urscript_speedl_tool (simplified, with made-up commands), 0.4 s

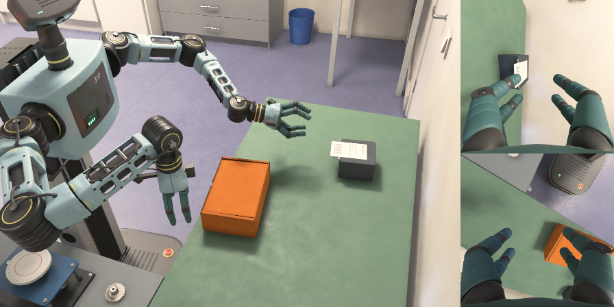R -176 741 673, 1 100 1, -15 -1 99, 76, tips 18 -46 131, 19 46 131, -19 46 131, -19 -46 131. L 187 809 1069, 97 20 -14, 20 -98 -1, 48, tips 19 32 131, 19 -32 131, -19 -32 131, -19 32 131. Base. Camera 1770, -4 65 75, 100 7 0

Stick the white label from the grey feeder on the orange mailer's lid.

right: speedl(in_tool([0.000, -0.001, 0.000, 0.00, 0.00, 0.01]), a=5)
right: rq_move(82)
right: set_thumb([0.000, 0.000, 0.000])
right: set_index([0.000, 0.000, 0.000])
right: set_middle([0.000, 0.000, 0.000])
right: set_ring([0.000, 0.000, 0.000])
left: speedl(in_tool([0.001, -0.001, 0.000, 0.00, 0.00, 0.01]), a=5)
left: rq_move(145)
left: set_thumb([0.000, 0.000, 0.000])
left: set_index([0.000, 0.000, 0.000])
left: set_middle([0.000, 0.000, 0.000])
left: set_ring([0.000, 0.000, 0.000])
set_base([0.000, 0.000, 0.000])
